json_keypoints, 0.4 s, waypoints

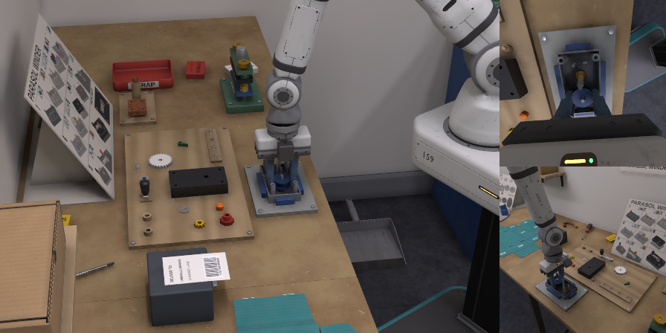R 378 -257 27, 0 1 -100, -88 47 1, 36. Base. Camera 1316 889 1020, -50 -67 -54, -80 60 0
{"arm": {"points": [378.4, -258.0, 147.1, 402.8, -270.6, 26.9, 353.0, -244.2, 27.3]}, "base": [0.0, 0.0, 0.000]}

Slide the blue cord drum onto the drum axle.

{"arm": {"points": [379.2, -257.9, 146.6, 410.1, -274.1, 26.4, 347.1, -240.6, 26.8]}, "base": [-0.2, 0.0, 0.000]}
